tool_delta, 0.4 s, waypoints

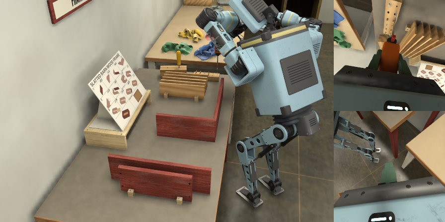R 678 940 2339, -42 77 -48, -75 0 67, 0. L 313 863 2072, -61 77 15, -24 1 -97, 42. Base. Camera 1117, -2 55 84, 100 3 0

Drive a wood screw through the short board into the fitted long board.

R500500500500500500501 L437501422500500500490 B500500500
